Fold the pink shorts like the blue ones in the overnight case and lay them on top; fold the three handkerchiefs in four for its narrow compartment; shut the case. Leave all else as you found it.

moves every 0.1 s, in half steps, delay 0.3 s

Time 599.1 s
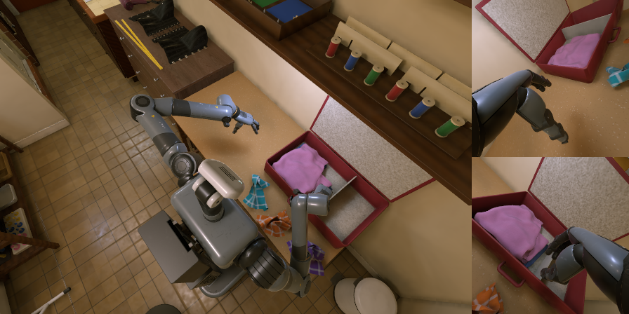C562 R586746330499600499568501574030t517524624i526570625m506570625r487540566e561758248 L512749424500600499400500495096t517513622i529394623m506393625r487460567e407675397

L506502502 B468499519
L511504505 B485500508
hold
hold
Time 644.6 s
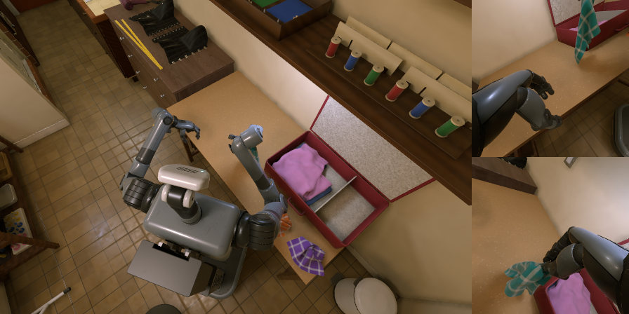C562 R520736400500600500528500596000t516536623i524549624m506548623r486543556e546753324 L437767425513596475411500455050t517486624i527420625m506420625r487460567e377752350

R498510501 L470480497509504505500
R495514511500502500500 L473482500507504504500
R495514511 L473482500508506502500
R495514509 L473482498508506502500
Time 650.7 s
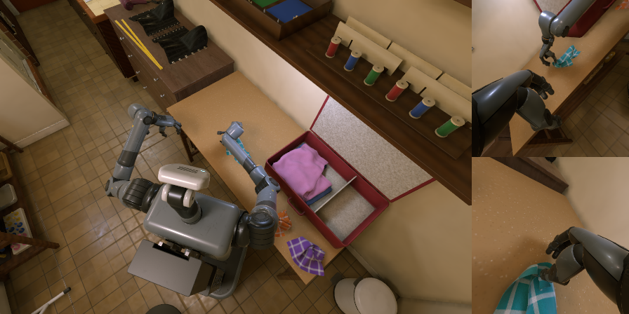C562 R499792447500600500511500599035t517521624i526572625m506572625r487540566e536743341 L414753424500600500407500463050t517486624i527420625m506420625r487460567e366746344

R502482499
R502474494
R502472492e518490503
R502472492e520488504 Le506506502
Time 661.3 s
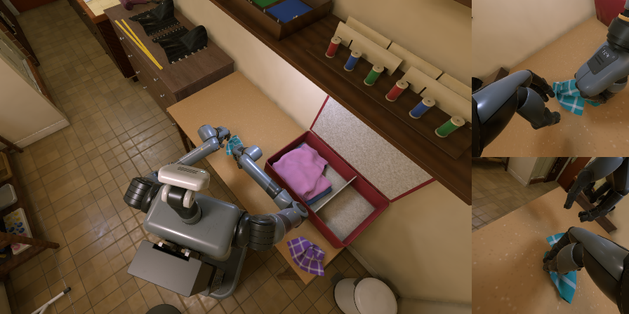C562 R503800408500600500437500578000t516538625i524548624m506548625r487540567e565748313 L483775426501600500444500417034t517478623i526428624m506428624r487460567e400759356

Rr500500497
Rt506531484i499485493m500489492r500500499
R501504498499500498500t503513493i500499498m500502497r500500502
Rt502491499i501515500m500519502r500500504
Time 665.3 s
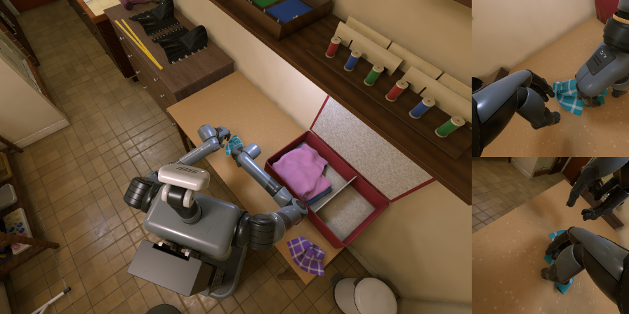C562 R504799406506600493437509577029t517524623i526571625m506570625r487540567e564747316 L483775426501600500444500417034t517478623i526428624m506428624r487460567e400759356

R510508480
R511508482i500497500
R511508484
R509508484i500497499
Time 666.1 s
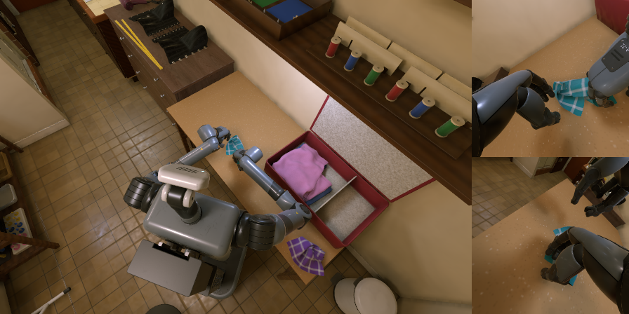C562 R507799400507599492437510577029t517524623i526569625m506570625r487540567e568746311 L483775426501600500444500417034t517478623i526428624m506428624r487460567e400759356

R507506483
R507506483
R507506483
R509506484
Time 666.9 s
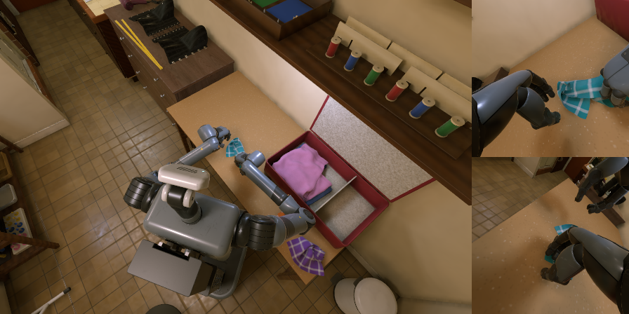C562 R510800394507599492437511577028t517524623i525568624m506569624r487540567e571746306 L483775426501600500444500417034t517478623i526428624m506428624r487460567e400759356

hold
R501496496500500500500t500497500i500504500m500503500
R503486497503500503500i500505500
R502476499507500506500 L500500500
R501474498507500506500i500501500
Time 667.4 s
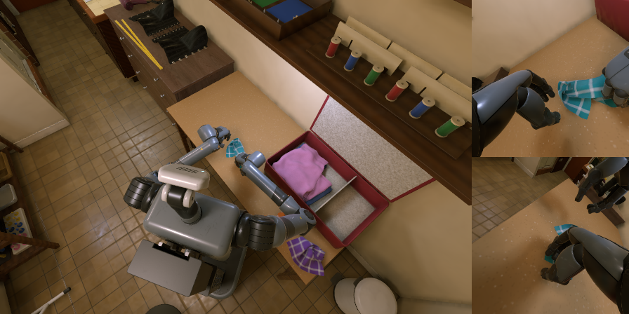C562 R510799394507599492437511577028t517524623i525568625m506569625r487540567e571746305 L483775426501600500444500417034t517478623i526428624m506428624r487460567e400759356

R501484498
hold
hold
hold
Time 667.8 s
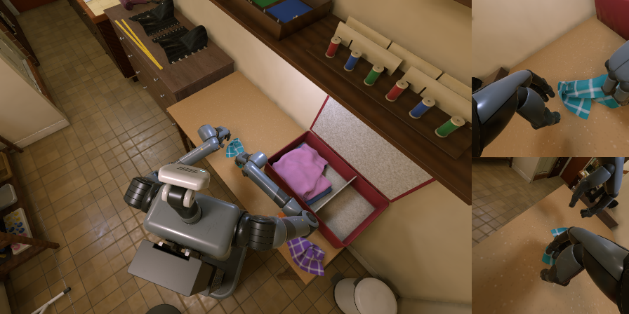C562 R510795393503600496437505578034t517522623i526572625m506572625r487540567e573745302 L483775426501600500444500417034t517478623i526428624m506428624r487460567e400759356

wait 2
R489502516500504500500t500502500i500498500m500498500
R479502529500510500500t500504499i500496499
R473502534500512500500t500502500i500498500m500499500
R476504533500510500500t500504499i500497499m500498499r500500499
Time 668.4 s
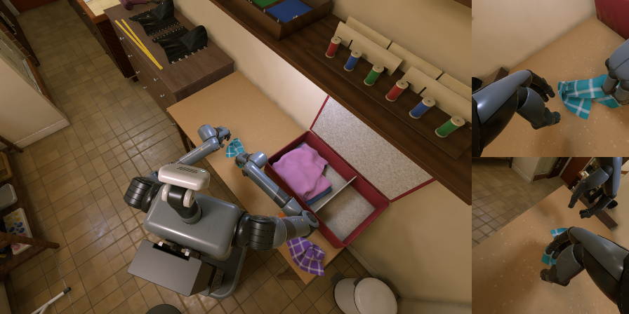C562 R510795393503600496437505578034t517521623i526572625m506572625r487540567e573745302 L483775426501600500444500417034t517478623i526428624m506428624r487460567e400759356

R486510519500506500500t500499501i500501500m500501500r500499500
R496514505m500501500r500500501
R502516501m500501501r500500501
R500516500
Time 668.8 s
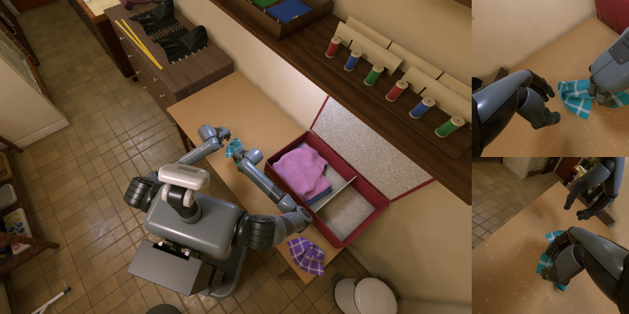C562 R506795400503600495443506582028t517525623i526569625m506570624r487540567e568748308 L483775426501600500444500417034t517478623i526428624m506428624r487460567e400759356

R500510500
L500500500
hold
R498500499
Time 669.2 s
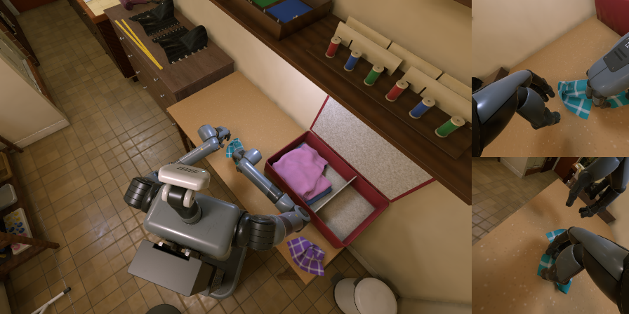C562 R505799401503600495444506583031t517523624i526570624m506570625r487540567e566749309 L483775426501600500444500417034t517478623i526428624m506428624r487460567e400759356

hold
R498504499
R500506500
R500506500
R501506498
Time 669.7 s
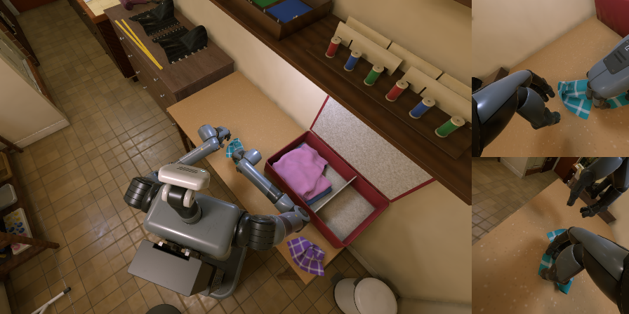C562 R505799401503600495444505583031t517523624i526570624m506570625r487540567e566749309 L483775426501600500444500417034t517478623i526428624m506428624r487460567e400759356

R501508498
hold
hold
Rm500501500
Ri500501501
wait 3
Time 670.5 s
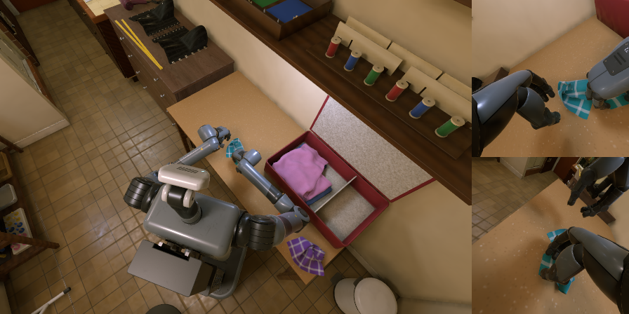C562 R505800401502600496444505583030t517523624i526569625m506570624r487540567e566749308 L483775426501600500444500417034t517478623i526428624m506428624r487460567e400759356

R502508499500500500500m500501501
R503508497503500503500i500502500
R503508497505500504500
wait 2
R500506500
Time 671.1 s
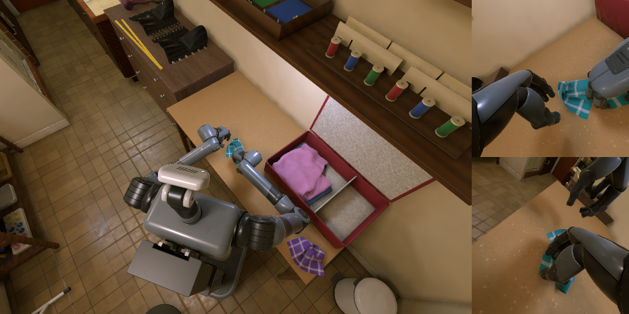C562 R505800401501600498444502583030t517523624i526570625m506570625r487540567e566750307 L483775426501600500444500417034t517478623i526428624m506428624r487460567e400759356

Ri500502500
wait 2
Rt500506500i500496500m500495500
hold
Rt500506500i500496500m500495500
Rt500506500i500495500m500495500
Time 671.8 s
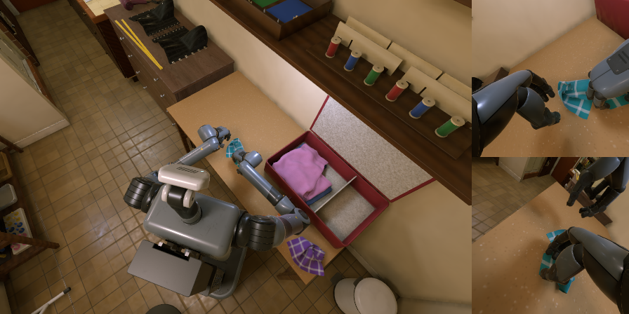C562 R505800401500600499444501583031t517523624i526571624m506570625r487540567e566750306 L483775426501600500444500417034t517478623i526428624m506428624r487460567e400759356

Rt500506499m500495500
Rt500507499i500495500m500495500
R500508500t500507499i500495500m500495500
Ri499495500m500495500
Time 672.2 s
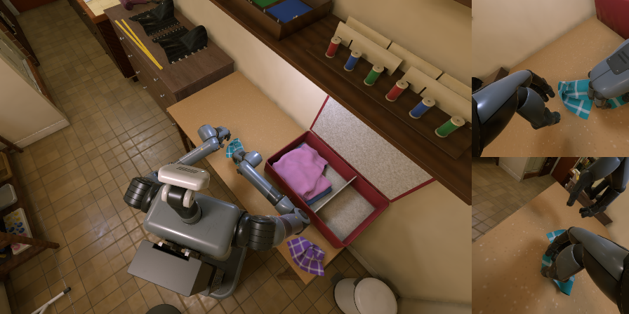C562 R505800401500600499444501583021t517528624i525566625m506564625r487540567e566750306 L483775426501600500444500417034t517478623i526428624m506428624r487460567e400759356

Rt500504500i499494500m500495500
R505508497t501504500i499493499m500495500
R505508497498502499500i500497499m500495500
Rt500504500m500495500
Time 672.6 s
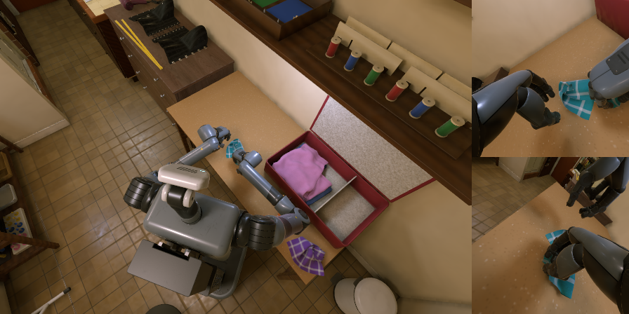C562 R505800401500600500444501583009t516535623i525562625m506558625r487540567e566750307 L483775426501600500444500417034t517478623i526428624m506428624r487460567e400759356

Rt500504500i500501500m500495500
Rt500504500m500495500
Rt500505500
Rt500506500
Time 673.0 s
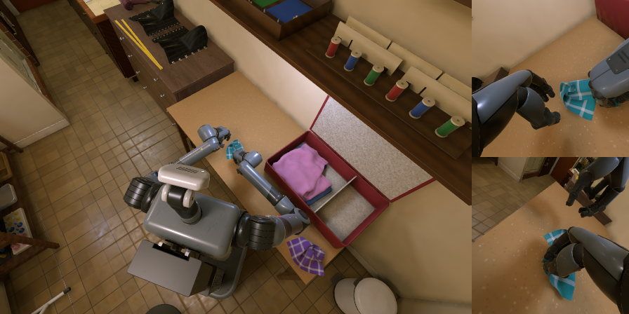C562 R505800401500600499444501583000t517538624i524558624m506552625r487540567e566750306 L483775426501600500444500417034t517478623i526428624m506428624r487460567e400759356

Ri500499500
R501508498t502515494i499492497m500493496r500500498
Rt504528487i499485495m500487493r500500497
R500506500t505535480i499482492m500483489r500500497
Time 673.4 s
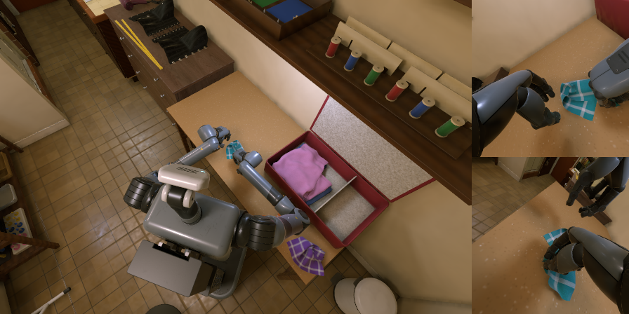C562 R505800401500600499444501583000t517541625i525559625m506548625r487540567e566750306 L483775426501600500444500417034t517478623i526428624m506428624r487460567e400759356

Rt505534481i499483493m500485490r500500497
Rr500500497
Rr500500497
Rr500500497
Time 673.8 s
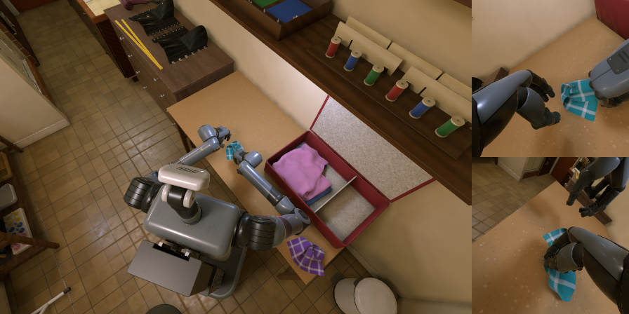C562 R505800401500600499444501583000t517544624i524556624m506545624r487540564e566750306 L484775426501600500444500417034t517478623i526428624m506428624r487460567e400759356

Rr500500497
hold
Rr500501498
R501504498502500501500r500501498 L503506497502504499500
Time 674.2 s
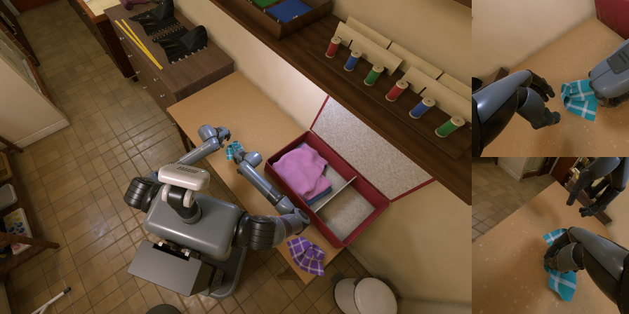C562 R505800401500600499444501583000t517545623i524556624m506544623r487540561e566750306 L483775426501600500444500417034t517478623i526428624m506428624r487460567e400759356

R501502498505500504500 L512516489505508497500
R501500498508500507500r500501499 L518524482507512496500
R501498498510500507500 L518524480508514494500
R503498497511500505500r500501499 L518524482509514492500
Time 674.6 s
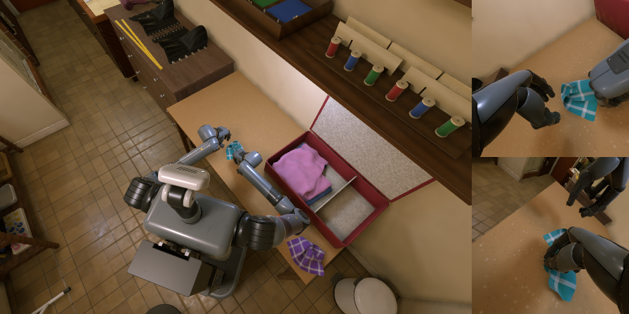C562 R505800401500600500444500583000t517545623i524556624m506544623r487541558e566750306 L484775426501600501443501418034t517478623i526428624m506428624r487460567e400760355

R503498497511500505500 L518526482507514492500
R501496498510500507500 L518524482506514493500
R500496500510500507500 L518524482508514494500
R502498499510500507500 L515524486506510493500
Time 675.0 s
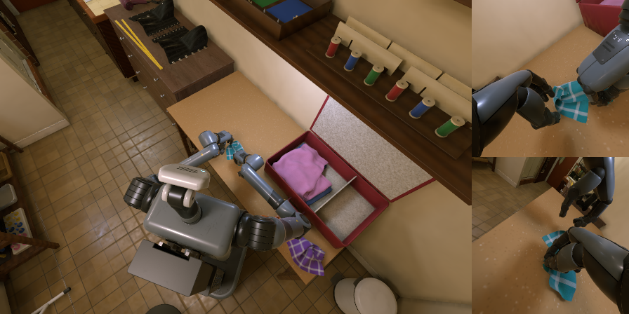C562 R505800401496600507444492583000t517545623i524556624m506544623r487542557e567751301 L488781422505600506436508424034t517478623i526428624m506428624r487460567e398761351

R502498499510500507500 L509524490503506497500
R502498499508500507500 L506522493
R501498498508500507500 L504520495
R501498498511500505500 L502520494
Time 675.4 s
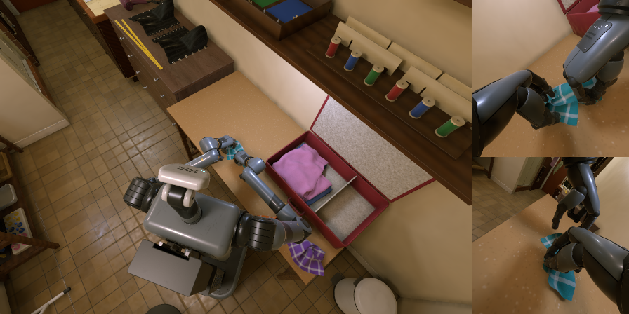C562 R505799400490598515445483582000t517545623i524556624m506544623r486542556e567752297 L492786419511599511429515431034t517478623i526428624m506428624r487460567e396762348

R501498498511500505500 L502520494
R501498498508500507500 L502520494
R501498498508500507500 L504520495
R501498498507500506500 L503518497
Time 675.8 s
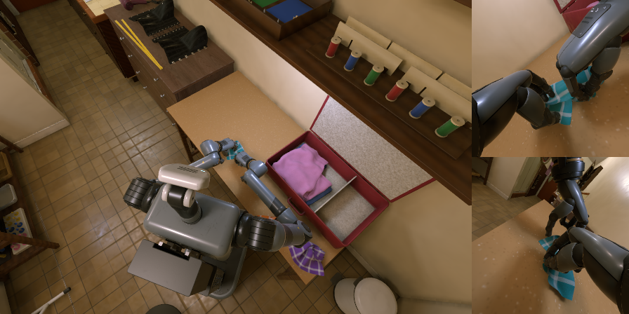C562 R505799400486597522446474580000t517546623i524556624m506544623r486542556e567753293 L493791418511599511428516432034t517478623i526428624m506428624r487460567e396763346

R501500498503500503500
hold
hold
hold
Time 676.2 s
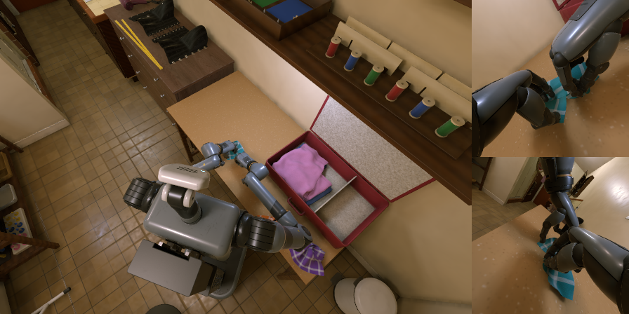C562 R505798400481594528447467578000t517546623i524556624m506544623r486542556e567753290 L493795417511599511429516432034t517478623i526428624m506428624r487460567e397764344

hold
hold
L500498500
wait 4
L500502500
L500504500
L501504498
L501504498
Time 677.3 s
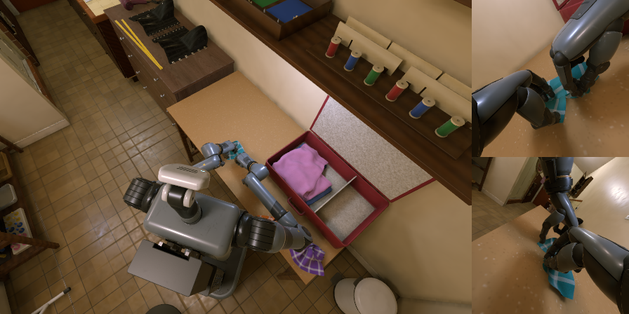C562 R505798400481594528447466578000t517546623i524556624m506544623r486542556e567753289 L494795417511599511429516432034t517478623i526428624m506428624r487460567e397764344

L500504500
L500504500
L500504500
L500504500
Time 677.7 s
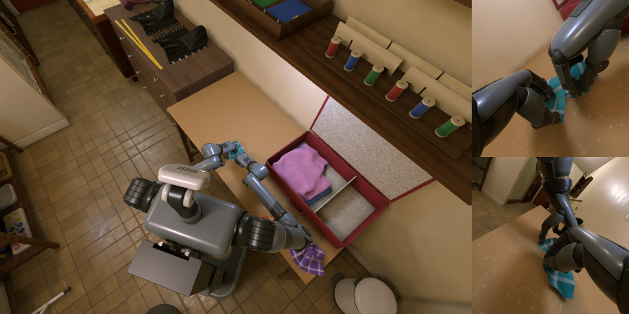C562 R505798400481594528447466578000t517546623i524556624m506544623r486542556e567753289 L494796417511599511429516432034t517478623i526428624m506428624r487460567e397764344

hold
Lt500501501
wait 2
R506498493497498497500
R513496485493498494500
R516494482492496493500
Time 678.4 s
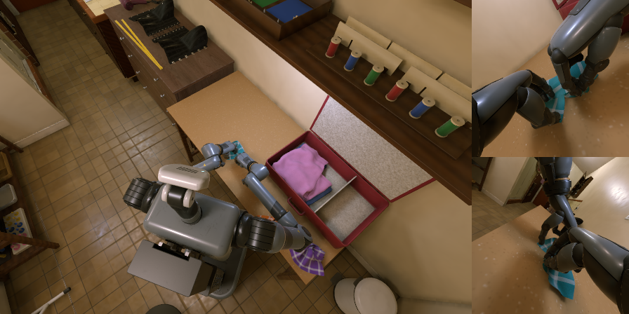C562 R505798400481594528447466578000t517546623i524556624m506544623r486542556e567753289 L494796417511599511429516432034t517478624i526428624m506428624r487460567e397764344

R513494483489496495500
R515494484490498493500
R515494484492498493500 Lt500501500
R515494484492496493500
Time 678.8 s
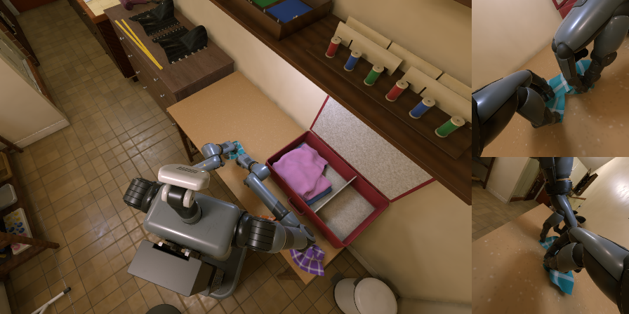C562 R508797397484596524445471578000t517546623i524556624m506544623r486542556e570750289 L494796417511599511429516432034t517478624i526428624m506428624r487460567e397764344

R515494484490496493500
R515494484489496495500
R513494483491498495500
R514496481492498493500
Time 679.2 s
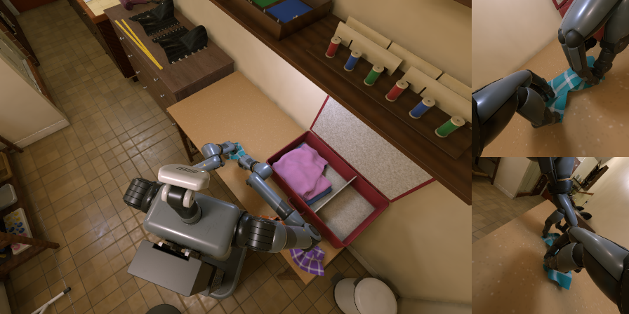C562 R511796393488598517442479579000t517546623i524556624m506544623r486542556e574746289 L494796417511599511428516432034t517478624i526428624m506428624r487460567e397764344

R513496483492496493500 Lt500501500
R509496490493498496500
hold
hold
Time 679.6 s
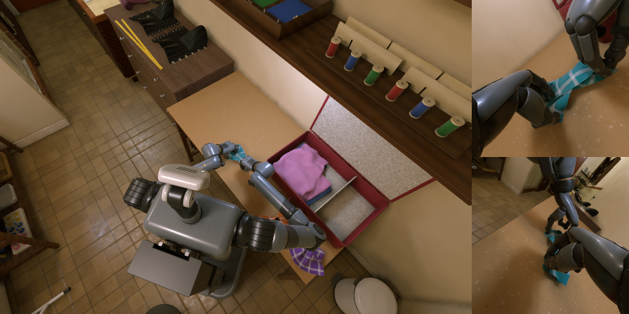C562 R514795389493599510440488579000t517546623i524556624m506544623r486542556e578742289 L494796417511599511428516432034t517478624i526428624m506428624r487460567e397764344

hold
Lt500502500
R500500500505500504500 L498504499500492500500
R500500500512500510500 L498504501502482499500
R502498499517500513500 L496504501502478499500
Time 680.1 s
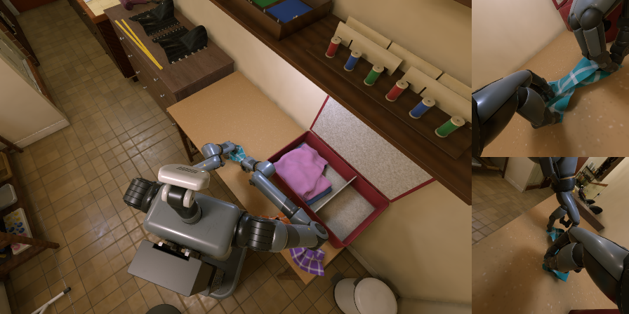C562 R516794388495600507439491579000t517546623i524556624m506544623r486542556e579740290 L494796417511599511428516432034t517478624i526428624m506428624r487460567e397764344

R503498497519500514500 L496504501502476499500
R503500497519500514500 L498502501503474497500
R502500499519500514500 L496502501503474497500
R502500499517500513500 L496502501504474499500
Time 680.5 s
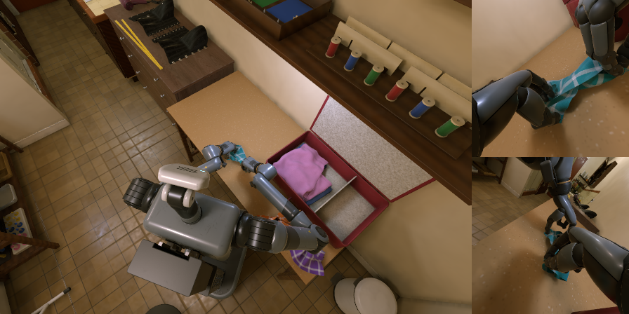C562 R515794388488598515440481578000t517546623i524556624m506544623r486542556e579741286 L493796417511599513436517425034t517479623i526428624m506428624r487460567e399766340

R503500497517500513500 L498502501504474499500
R503502497517500513500 L498504501502474499500t501500500e520506487
R502500499512500510500 L498504501500472500500t501500501e512500503
R500500500508500507500 L495504503498472501500t501499501e508498515
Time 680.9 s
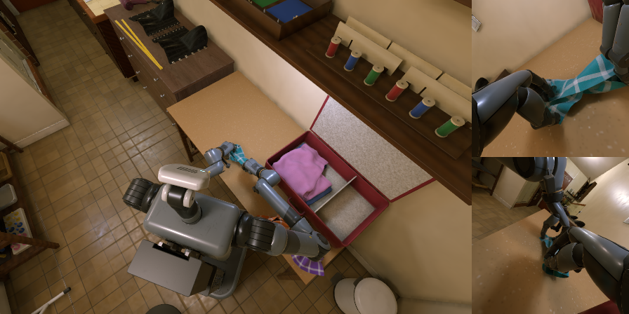C562 R516794388479594528442465574000t517546623i524556624m506544623r486542556e579740279 L492796418509598517452519414035t516479623i526428624m506428624r487460567e404768334

R500500500508500507500 L495506503496470501500e509496519
R501500498508500507500 L495506503496470501500t502499500e508496521
R500500500510500507500 L495506503498472501500e510496524
R500502500510500509500 L494506505498472501500e516496517
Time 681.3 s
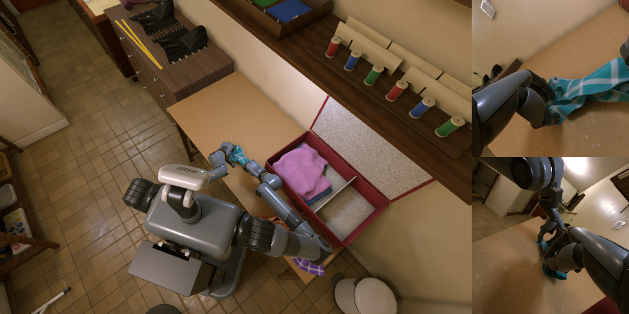C562 R516793388472588537445453570000t517546623i524556624m506544623r486542556e580739277 L491796418506598518471519406035t516479624i526428624m506428624r487460567e407769334

R502500501508500509500 L494506505498470501500e521496514
R502500501507500504500 L497506503498476501500
hold
hold
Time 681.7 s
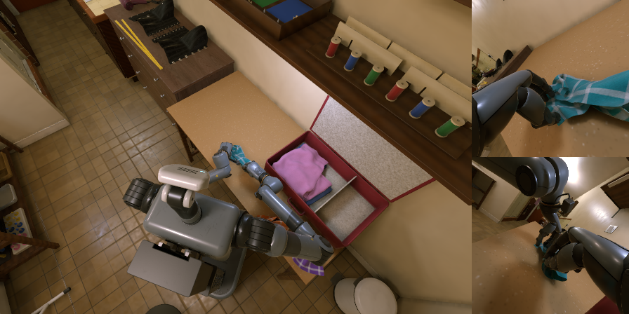C562 R516793387467584543448445566000t517546623i524556624m506544623r486542556e581737276 L490796418502599516492517402035t517479624i526428624m506428624r487460567e410768338

Lt502498500
hold
hold
hold
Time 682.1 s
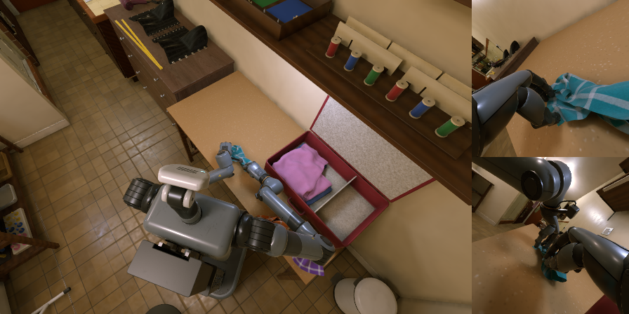C562 R516793387465582546449442564000t517546623i524556624m506544623r486542556e581736277 L489796418500599515502515401035t517479624i526428624m506428624r487460567e412768339

L498506501501492502500e499498510
L496506501501484502500e504496516
L496506501500482500500t502498499e507496512
L496506501500482500500e509496511
L496506501499482502500e509496513
L496504501499482502500t501498500
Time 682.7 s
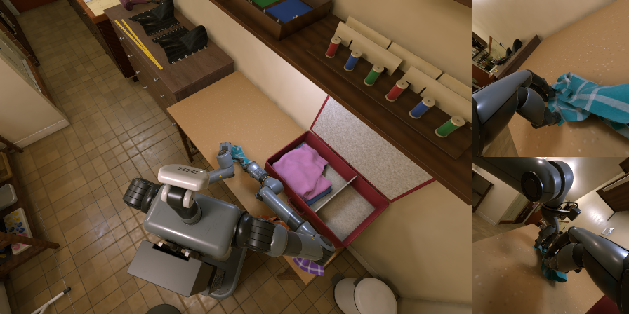C562 R516793387465582546449442564000t517546623i524556624m506544623r486542556e581736277 L489796418499599515507515401035t517479624i526428624m506428624r487460567e413767341

L498504501499482502500t500498500e511496512
L498504501500484500500e507494519
L497506503492490498500e500492523
L496508505484496497500e497490526
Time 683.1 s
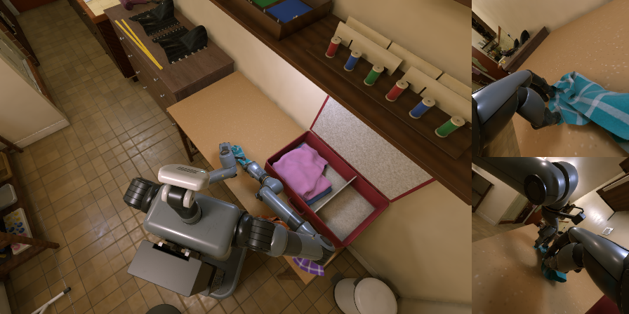C562 R516793387465582546449442564000t517546623i524556624m506544623r486542556e581736277 L488796418497599514520514403034t518478623i526428624m506428624r487460567e415767343

L496508505480498496500t501499501e499492518
L496508505483500495500t500499501
L497506503488500497500
hold
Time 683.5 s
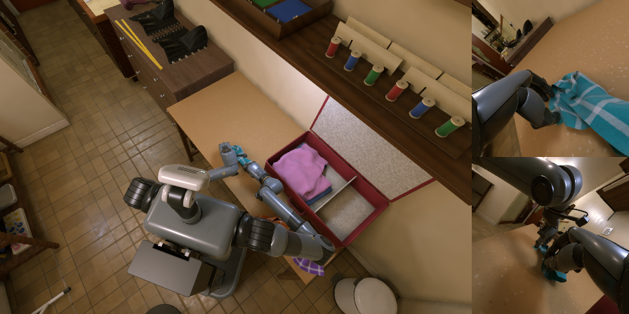C562 R516793387465582546449442564000t517546623i524556624m506544623r486542556e581736277 L488797418498600508528508404033t517478623i526428624m506428624r487460567e416765348

Lt500501500
hold
hold
L498506499i500499501
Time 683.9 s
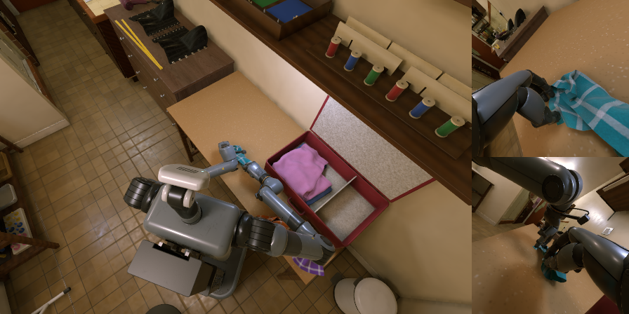C562 R516793387465582546449442564000t517546623i524556624m506544623r486542556e581736277 L488797418500600499528499404033t517477624i526428624m506428624r487460567e416764349

hold
L498508499
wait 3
Li500498500
hold
L500508500
hold
L498508499
L500508500
L500508500501500502500t499501499
L500508500505500504500
hold
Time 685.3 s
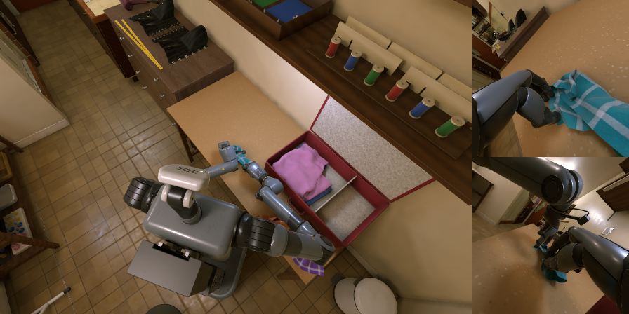C562 R516793387465582546449442564000t517546623i524556624m506544623r486542556e581736277 L488797418500600500528500404034t517478624i526428624m506428624r487460567e416764349

L498508499
hold
Lt501496500i500502500m500502500r500500499
Lt501492499i500505499m500504499r500500497
Lt501490499i500506499m500505499
Lt501492499r500500497
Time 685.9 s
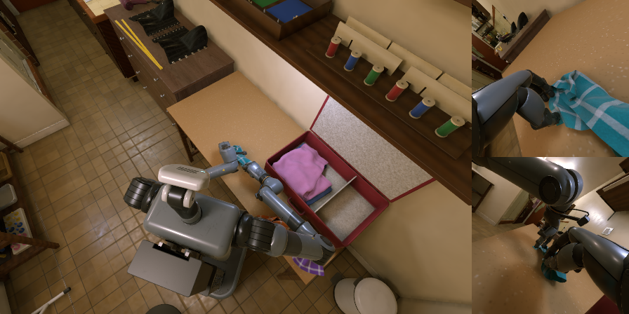C562 R516793387465582546449442564000t517546623i524556624m506544623r486542556e581736277 L488797418499600502528503404035t516479623i526427625m506428624r487460567e416764349

Lt501496500i500501500m500501500r500500497
Lr500500497
Lt500500501
L497506503496500499500r500499499
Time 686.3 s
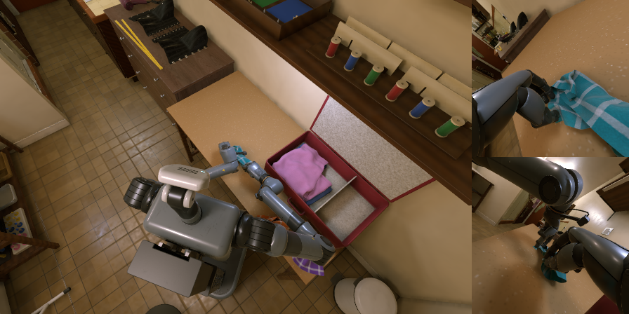C562 R516793387465582546449442564000t517546623i524556624m506544623r486542556e581736277 L488797418499600502528502404025t517474623i525433624m506433623r487460563e416764349

L497508503494500498500r500499501
L498508501496500501500m500500501r500500502
Lr500500503
L498506501
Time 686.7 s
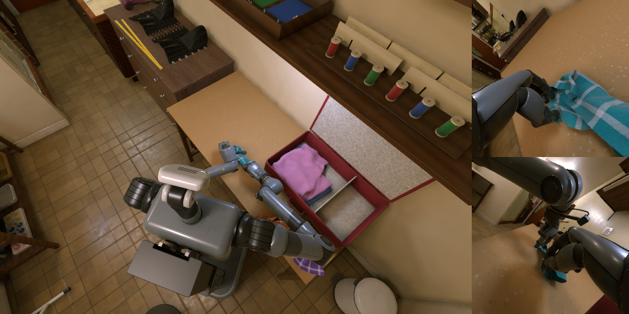C562 R516793387465582546449442564000t517546623i524556624m506544623r486542556e581736277 L488797418500600500528500404025t517474623i525433624m506433624r487459561e416764349

Li500500501r500500502
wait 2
Lm500501500
Lr500500501
Lt500497499i500501500m500502499
